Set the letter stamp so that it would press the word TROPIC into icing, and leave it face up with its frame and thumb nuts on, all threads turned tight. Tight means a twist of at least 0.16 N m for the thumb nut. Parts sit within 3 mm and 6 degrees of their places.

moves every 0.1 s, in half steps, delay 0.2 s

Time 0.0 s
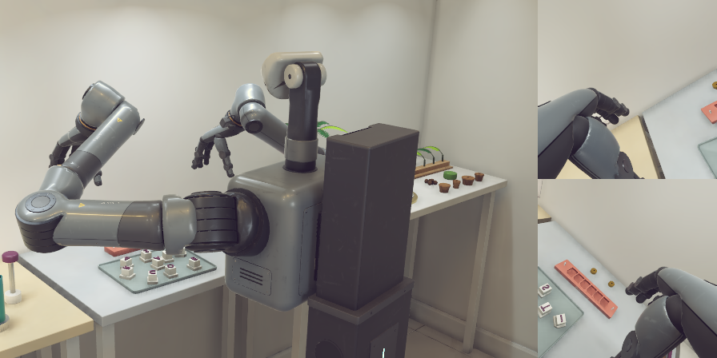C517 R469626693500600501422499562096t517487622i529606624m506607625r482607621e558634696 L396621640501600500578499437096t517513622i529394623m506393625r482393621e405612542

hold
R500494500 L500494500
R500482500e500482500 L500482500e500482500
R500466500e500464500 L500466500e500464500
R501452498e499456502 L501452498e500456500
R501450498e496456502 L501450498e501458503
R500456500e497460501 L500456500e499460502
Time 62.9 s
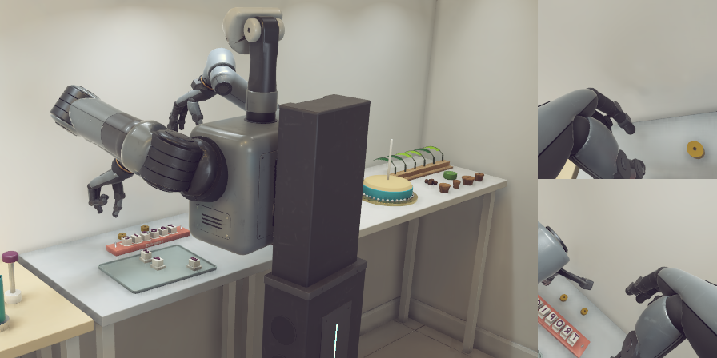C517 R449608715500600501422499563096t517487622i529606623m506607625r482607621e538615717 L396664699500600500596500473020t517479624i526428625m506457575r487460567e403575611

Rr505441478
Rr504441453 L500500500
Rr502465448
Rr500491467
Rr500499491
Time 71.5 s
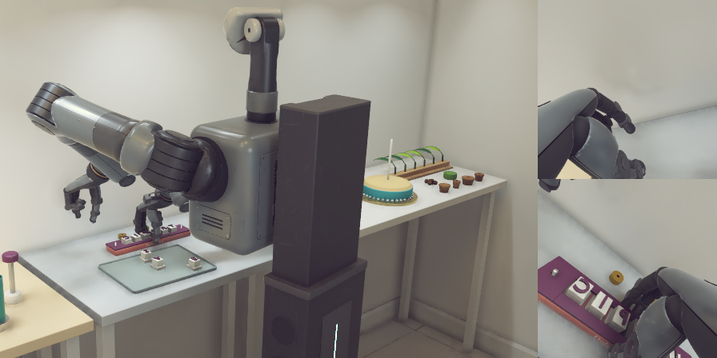C517 R423682708500600501432499573047t517515624i526578625m506578624r486543556e528630711 L384664687500600500594500465023t517481624i526425626m506457578r487460567e395572598

Li501486497m500455518
Lm500474501
Lm500488499
hold
Rt501508499i500496499m500496499 Lt500495501i499505501m500508500
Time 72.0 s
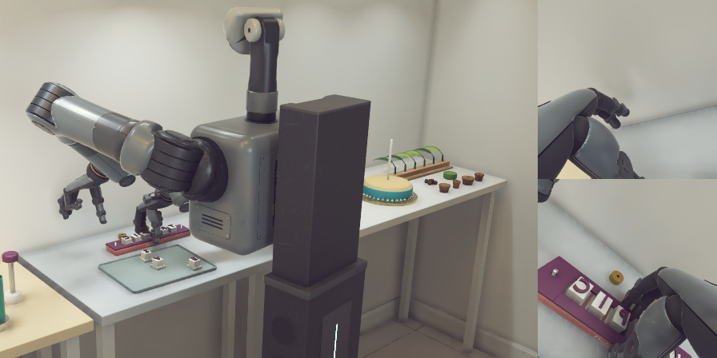C517 R423682708500600501432499573047t517515624i526578625m506578624r486543556e528630711 L384664687500600500594500465096t517512622i529394623m506401625r487460566e395572598

R500500500t500501500i500499500m500499500 L500500500t500489501i499511501m500512500
Rt500499500i500501500m500501500 Lt500488501i499512501m500512500
R500500500t500499500i500502500m500502500 Lt500487500i499510499m500511500
Rt500498500i500502500m500502500 Lt500487500i499509499m500512500
Rt500498500i500503500m500503500 Lt500487500i499511500m500512500
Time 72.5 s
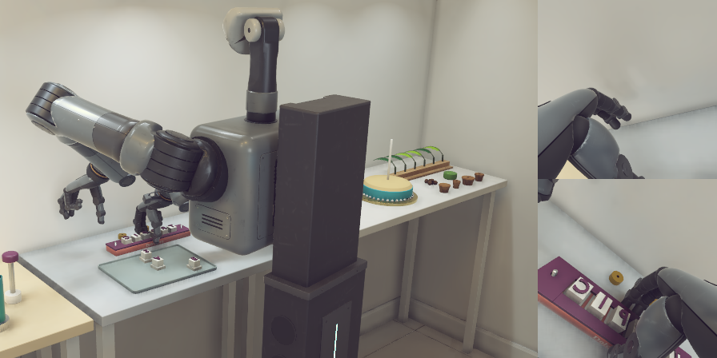C517 R423682708500600501432499573049t517513624i526579625m506579625r486543556e528630711 L384664687500600500594500465081t517503623i528405625m506405625r487460567e395572598

R500498500t500492500i501508500m500508500r500499504 Lt500493500i499505500m500505500
R500496500t500489500i501511500m500511500r500498506 Lt500495500i499505500m500504500
R500484500m500509500r500498507 Lt500498500i500501500m500501500
R500466500m500505500r500499505 Lt500492500i500504500m500505499r500499498
R507444507r500500504 Lt500499500i500501500m500501500r500499500
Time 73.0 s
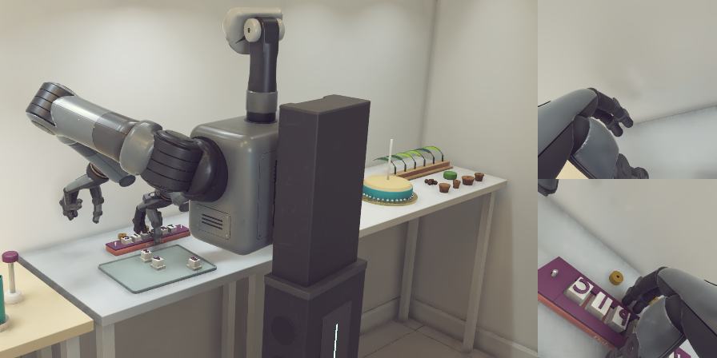C517 R423682708500600501432499573065t517506624i527588625m506587625r487541560e528630711 L383664687500600500594500465054t517488623i527417625m506418625r487460567e395572598

R522424521 Lt500493500i500505500m500504500r500500499
R543432541r500500502 L509500512500506500500t500503500i500501500m500498500r500500501
R566462561498500499500e575446516 L525502536500516500500
R579484574e588440510 L543506564500530500500m500498500r500500501
R581492578e589436501 L558508589500540500500e530520551
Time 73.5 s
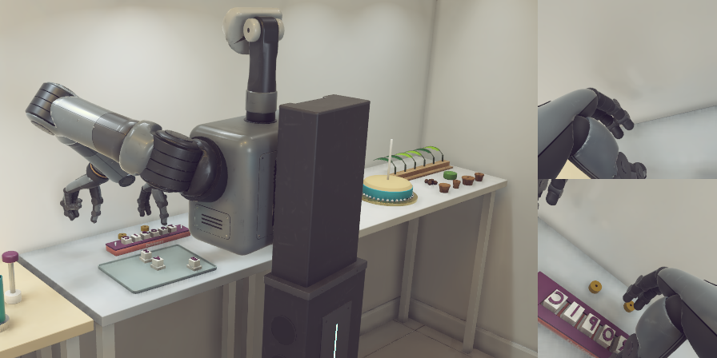C517 R427667712500600501432499573075t516501624i528592625m506592625r487540566e534623715 L384664688500600500593500463044t517482623i526421625m506422624r487460566e395572598

R569494568 L565516596500546500500e534528559
R553494551 L568532591502544501500e539538559
R533496530498500499500 L551548566502534501500
L521556539
R501498503500500500500 L498544518503506499500
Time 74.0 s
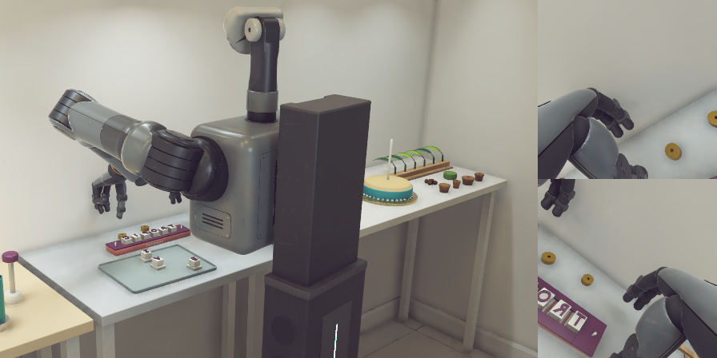C517 R446664730500600501432500573075t516501624i528592625m506592625r487540567e554608715 L399668710500600499574500433049t517486623i527420625m506420624r487460567e403579612

L495522504
L496504500500500500500m500498500
R500502500
Lm500497500
hold
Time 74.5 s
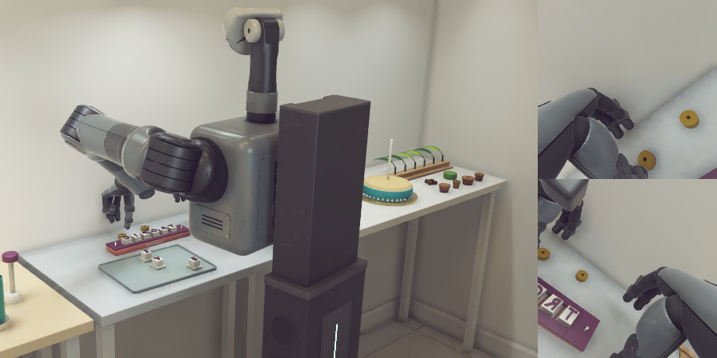C517 R448664732500600500431500573075t516501624i528592625m506592625r487540567e556606715 L402677715500600500568500427049t517486623i527420625m506422624r487460567e406587616

hold
R499502502 Lm500497500
Lm500496500
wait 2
L499510497t500494500i499506500m500505500
L505522496t500488500i499511500m500511500
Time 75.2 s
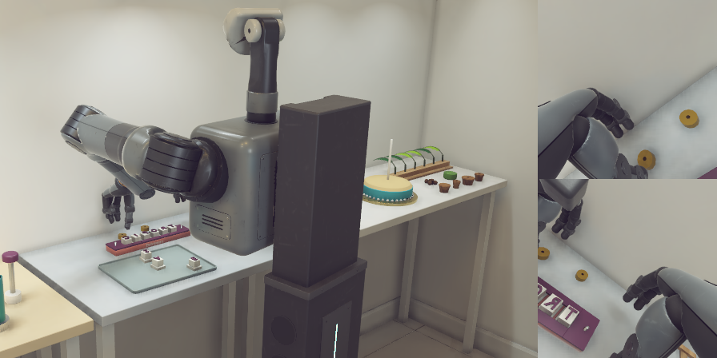C517 R448664732500600500431500573075t516501624i528592625m506592625r487540567e556606715 L402677715500600500569500427049t517486623i527420625m506421624r487460567e406587616

L506532494t500488500i499512500m500512500
L506532494t500489500i499512500m500512500
L505528496t500492500i499506500m500505500e506516506
L501522498t500498500i500505500m500505500e507508507
L501514498t500498500e504506505
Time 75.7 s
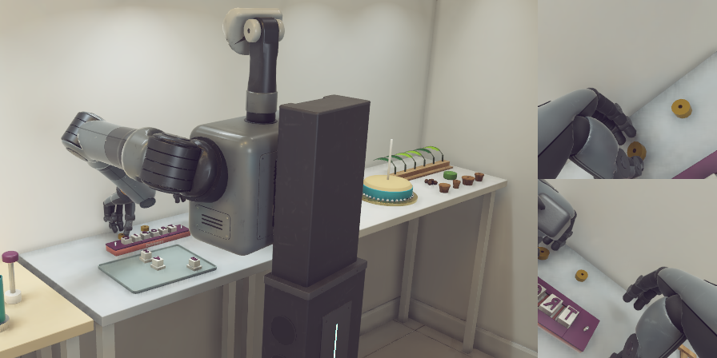C517 R448664732500600500431500573075t516501624i528592625m506592625r487540567e556606715 L403684714500600500569500427022t517473624i525435625m506434625r487460567e406591617

Lm500501499
Lt501494498i500503499m500502499r500500498
Lt501491497i500505498m500503498r500500497
Lt501490497
Lt501490498i499507499m500505499r500500497
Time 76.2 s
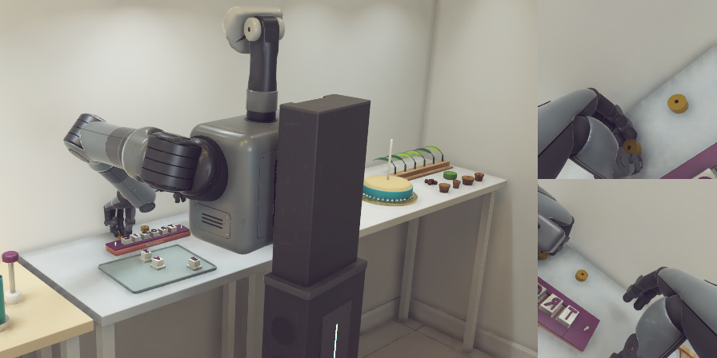C517 R448664732500600500431500573075t516501624i528592625m506592625r487540567e556606715 L404686714500600500569500427018t517471623i525437625m506436624r487459566e407592617

Li499506499r500500497
hold
Lr500500497
hold
L500498500
L500478500r500499498
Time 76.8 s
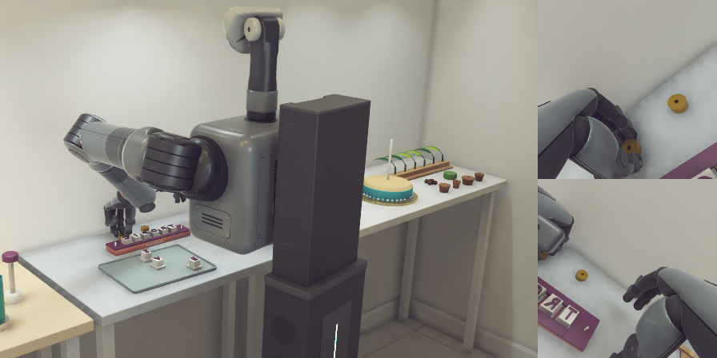C517 R448664732500600500431500573075t516501624i528592625m506592625r487540567e556606715 L404686714500600500569500427017t517471623i525437625m506437624r487459561e407592617

L500452500
L499424494
L499410483r500499498e481432474
L494430449e469432455
L490462417500500500500e456448433
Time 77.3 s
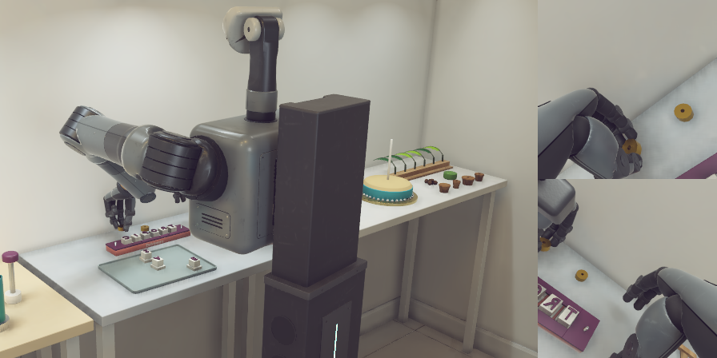C517 R448664732500600500431500573075t516501624i528592625m506592625r487540567e556606715 L403677713500600500569500427017t517471623i525437625m506437625r487458558e405586615

L488492401e454468425
L489512404e462484432
L491530434
L496538469
L499528490
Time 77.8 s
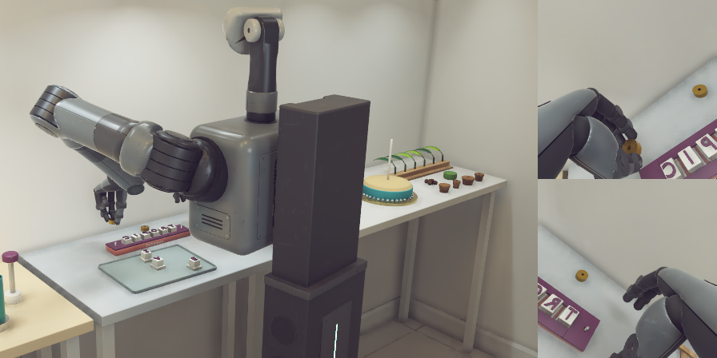C517 R448664732500600500431500573075t516501624i528592625m506592625r487540567e556606715 L401667696500600501569501427017t517471623i525437625m506437625r486458556e395574599

hold
hold
hold
L503502499
L506504499
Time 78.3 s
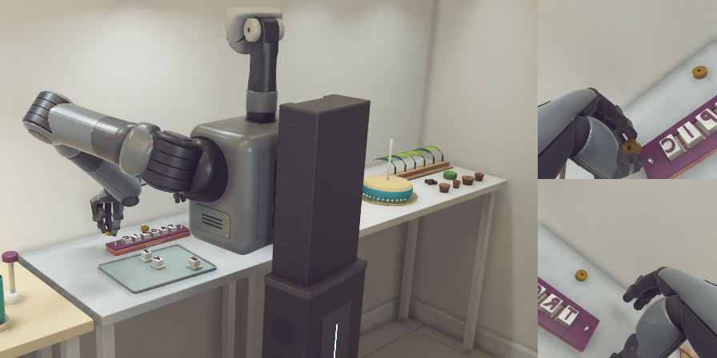C517 R448664732500600500431500573075t516501624i528592625m506592625r487540567e556606715 L401673689500600500569500427017t517471623i525437625m506437625r486458556e393577597

L508506498
L508506498
L508506498
L510506499
L510506499
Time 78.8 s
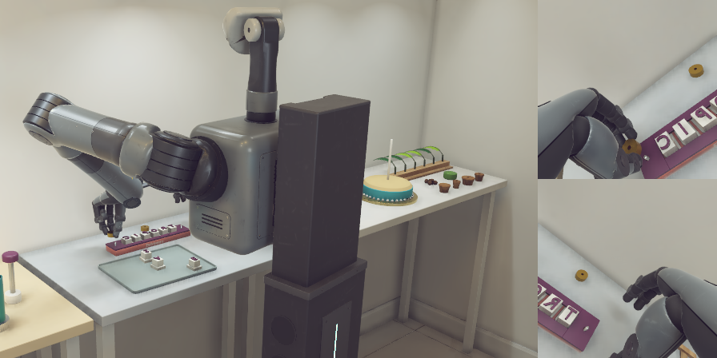C517 R448664732500600500431500573075t516501624i528592625m506592625r487540567e556606715 L402674689500600500569500427017t517471623i525437625m506437625r486458556e393578597

L508506498
L507508497
L504510498
L500510500
L497508501
